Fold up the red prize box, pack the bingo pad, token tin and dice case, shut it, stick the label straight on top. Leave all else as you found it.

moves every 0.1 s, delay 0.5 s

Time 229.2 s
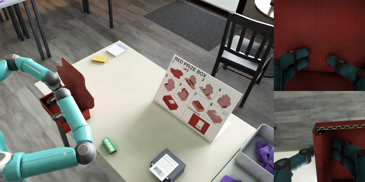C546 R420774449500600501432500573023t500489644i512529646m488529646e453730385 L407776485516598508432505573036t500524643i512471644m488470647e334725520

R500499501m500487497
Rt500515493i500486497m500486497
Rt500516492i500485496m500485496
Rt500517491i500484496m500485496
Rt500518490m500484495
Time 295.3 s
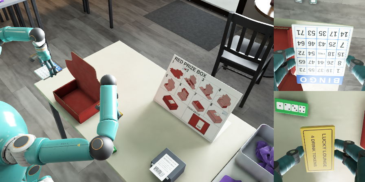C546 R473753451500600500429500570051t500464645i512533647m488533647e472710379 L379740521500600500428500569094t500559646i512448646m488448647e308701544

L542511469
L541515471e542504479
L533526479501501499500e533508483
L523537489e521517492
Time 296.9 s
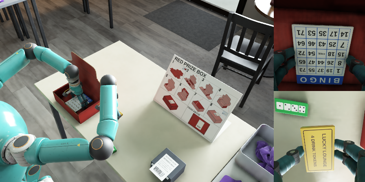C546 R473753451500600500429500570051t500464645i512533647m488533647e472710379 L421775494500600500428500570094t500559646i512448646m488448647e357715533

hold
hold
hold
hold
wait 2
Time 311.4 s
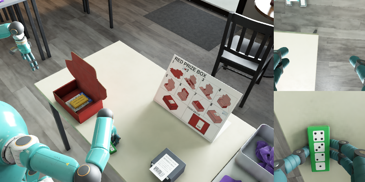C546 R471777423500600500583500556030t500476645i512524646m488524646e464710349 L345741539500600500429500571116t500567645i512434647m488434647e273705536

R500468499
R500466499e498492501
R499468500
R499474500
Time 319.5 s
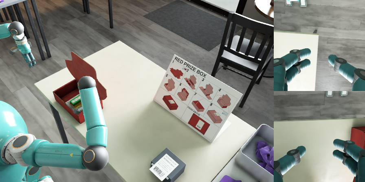C546 R455741433499600500429499570051t500465646i512534647m488534647e469705366 L345741539500600500429500571033t500525646i512476647m488475647e273705536

hold
R500500500
hold
R500497500 L500496500
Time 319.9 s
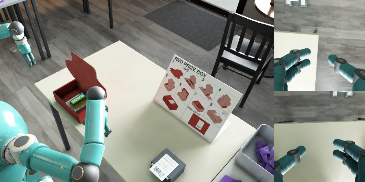C546 R465741420499600500429499570051t500465646i512534647m488534647e462705349 L345741539500600500429500571033t500525646i512476647m488475647e273705536

R500491500500500499500e500493500 L500490500e501495501
R499484500e500487500 L500484500e501488501
R499478500e500483500 L500479500501500500500e501483500
R500475500501500500500e502485503 L500475500e502485501
R500476500e501485502 L500476500e502485501
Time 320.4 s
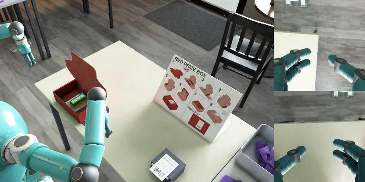C546 R466741419500600500429500570051t500465646i512534647m488534647e462705349 L345741539500600500429500571033t500525646i512476647m488475647e273705536

R500480500e501484501 L500479500500500500500e501485500
R500481500e500483501 L500481500e500483500
R500480500e500481500 L499480500e499481499
R499477500e499479500 L500477499e500480499
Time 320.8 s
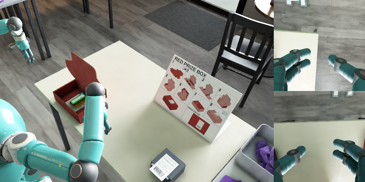C546 R465733419501600500429500570051t500465646i512534647m488534647e462700349 L345733539500600501429500571033t500525646i512476647m488475647e274700536

R499478500e499481501 L500478499500500499500e500481499
R500480499e499482500 L500480500e499482499
R500478499501500499500e498480499 L499478500e499480498
R500477500e498480500 L499477500501500500500e500479498
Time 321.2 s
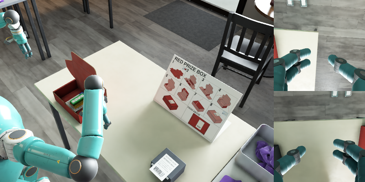C546 R465723419501600501429500570051t500465646i512534647m488534647e462694350 L345723539501600501429500571033t500525646i512476647m488475647e275693536

R499479500e498481501 L500480499e500480498
R499481500e498481500 L500481500e500481498
R500480500e497481501 L500480500e500482498
R500480500e497482502 L500480500e502483496
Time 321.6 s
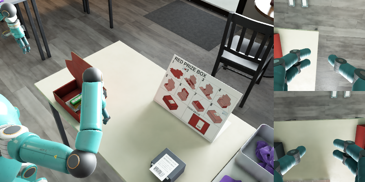C546 R465715419501600501429500570051t500465646i512534647m488534647e462685350 L345715539502600501429500571033t500525646i512476647m488475647e275685536

R500484500e497487503 L500484500e502486497
R501490501499500501500e497490504 L501490501499500501500e503489496
R502495502499500501500e497494504 L502495502499500501500e503494497
R502503502499500501500e500501504 L502502501499500501500e504502499
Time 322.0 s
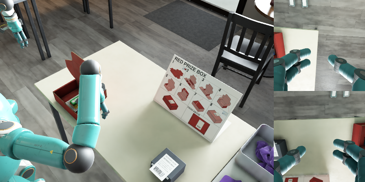C546 R465706419502600502429500570051t500465646i512534647m488534647e461677350 L344706539501600502429500571033t500525646i512476647m488475647e275676535

R501506501499500501500 L501506501
hold
hold
hold
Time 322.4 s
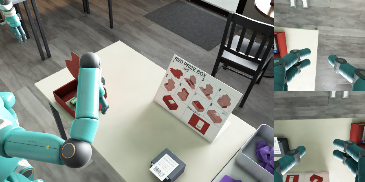C546 R465698419501600501429500570051t500465646i512534647m488534647e459671351 L345698539501600501429500571033t500525646i512476647m488475647e275670533

R499501507501505504500t500505500i500495500m500495500 L504503494500504498500e497498499
R499505516502510509500e504502512 L510510489500510496500e495496498
R499509524503515514500t500505500i500495500m500495500 L516518483500516493500e495502499
R498510529504519518500t500505500i500495500m500495500 L520523478500520491500e496508500
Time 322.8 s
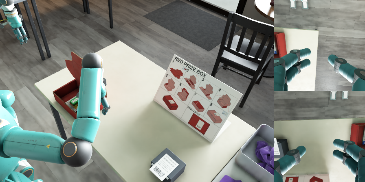C546 R466700420500600500429500570051t500465646i512534647m488534647e459671352 L345700539500600500429500571033t500525646i512476647m488475647e277671533

R498511531504521520500t500505500i500495500m500495500 L522525476500522490500
R498512531504522520500t500503499i500498499m500498499 L522526477500523489500
R498512530504522520500t500509498i500494499m500494499 L522526477500523490500
R498510529504522520500t500503500i500498500m500498500 L522526476500522490500e504521503
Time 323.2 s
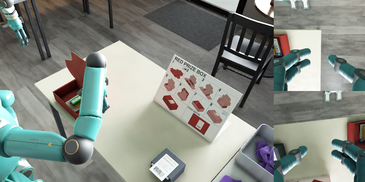C546 R465701423493600501434495575045t500468646i512531647m488531647e460672354 L347702537503600500434502575033t500525646i512476647m488475647e276670533

R499508528505521520500t500507498i500495499m500495499 L522525476499522490500e506524503
R499508527505522520500t500496501i500501501m500501501 L522526477499523489500
R498508525504522520500t500496501 L522526477500523490500
R498506524504522520500 L523526476500522490500
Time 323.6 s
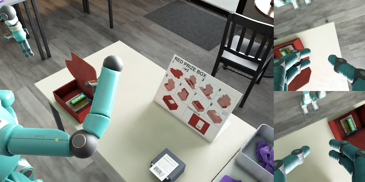C546 R464706436468594512464476590035t500474646i512526647m488526646e462677362 L357712527517599497462509592033t500525646i512476647m488475647e275675533

R498505523505521520500 L523526477500522490500
R499504522505522520500m500501500 L522527477500522490500
R498503525504522520500 L522527477500522490500
R497501528504521520500e498514494 L522526477500522490500
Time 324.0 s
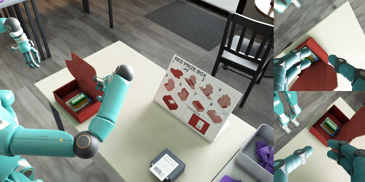C546 R462710450447578534509466594028t500478645i512523646m488523646e463685366 L368725516530594488500513599033t500525646i512476647m488475647e277685535

R497500535505521520500 L523526478500522490500
R498498538505521519500 L522526478500522490500
R498495532504518516500 L518521482500518492500
R498495521502513511500 L513515487500513494500
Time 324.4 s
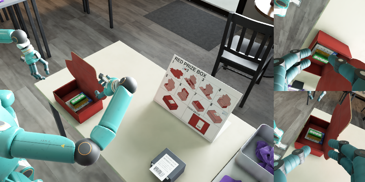C546 R461712461441558556549470582032t500475646i512524647m488524647e462692364 L378737506538589477534510593033t500525646i512476647m488475647e283696535

R499497510501507506500 L506507493500507497500
R499499503501502502500
L500500500
hold
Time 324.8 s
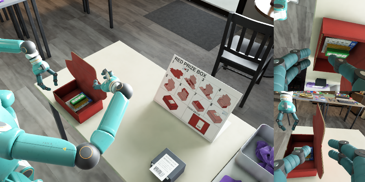C546 R460711476447538576578484561033t500475646i512524647m488525647e462699364 L388747496541584464563502577033t500525646i512476647m488475647e291708534

R499500501t500504500i500495500m500495500 L500501500t500495500i500504500m500504500
R494500507t500505500i500494500 L501509500t500494500i500505500m500505500
R488500513t500505500m500495500 L501519500t500494500i500505500m500505500
R485501516500500499500t500505500i500494500m500495500 L500523501t500494500i500505500m500505500
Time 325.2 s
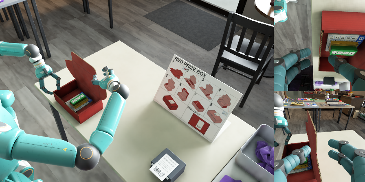C546 R460710480452533581584490554033t500475646i512524647m488525647e461701364 L390750493541582460570500571033t500525646i512476647m488475647e294712533

R485501517t500505500i500494500m500495500 L500523501t500494500i500505500m500505500
R485500517501499499500t500505500i500494500m500495500e501498511 L501523501t500494500i500505500m500505500
R487501515t500505500i500494500m500495500 L501522500500499500500t500494500i500505500m500505500
R492500509t500505500i500494500m500495500 L501513500t500494500i500505500m500505500
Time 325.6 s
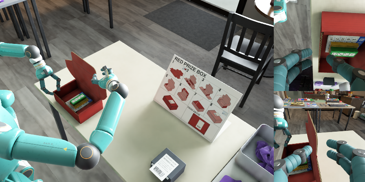C546 R458710482452533581584490554025t500478646i512520647m488521647e461702365 L391753493541582460570500572025t500521646i512479647m488479647e294713532

Rt500505500i500494500m500495500 Lt500494500i500505500m500505500
R499500500t500505500i500494500m500494500 Lt500494500i500505500m500505500
Rt500505500i500494500m500494500 Lt500498500i500505500m500505500
Rt500505500i500498499m500494500 Lt500500499i500505500m500505500
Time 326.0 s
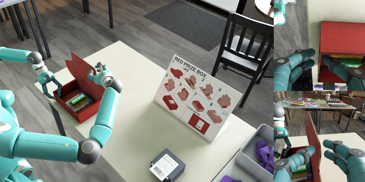C546 R452710488451533581583489554015t500483646i512515647m488516647e461702370 L391762494541582460570500572014t500515646i512484647m488484647e293718530

Rt500505497i500494497m500496498 Lt500497498i500501499m500501499
R500500500t500515492i500486493m500490494 Lt500487494i500508496m500508496
Rt500523486i500479489m500483490 Lt500477488i500515492m500514492
Rt500525485i500478488m500481490 Lt500472483i500520490m500520490
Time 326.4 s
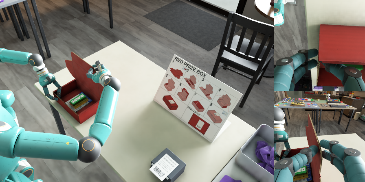C546 R450710491451532581583488554002t500489646i512508647m488510647e462702372 L391765494542582460569500572001t500508646i512490647m488490647e293720530

Ri500478488 L499499500i500520490
Lt500474484
hold
hold
R498501497504499495500
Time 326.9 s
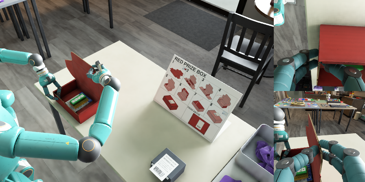C546 R450711491451533581583488555000t500492645i512507647m488506646e462702372 L391765494542582460569500572000t500506645i512492646m488492646e293720530

R495502494509497488500
R493504491515495482500
R491506490519494477500
R492509490521493475500
R493511491521493474500i500475487m500484492
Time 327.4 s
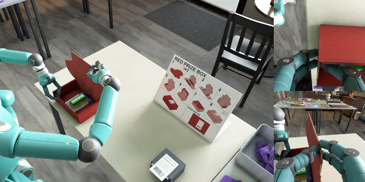C546 R450710491451532581583488555000t500492645i512507647m488506646e462702372 L391765494541582460569500572000t500506645i512492646m488492646e293720530

R494514492521494473500e489528489
R495517492520496473500
R496519493520497473500
R497519494521498473500
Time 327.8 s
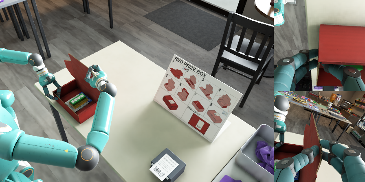C546 R446711487453526585570453553000t500492645i512508647m488504645e460708367 L391765494541582460569500572000t500506645i512492646m488492646e293720530

R499519496522500473500
R500519497522503474500
R501519498522504475500
R502519499523504475500e467538506
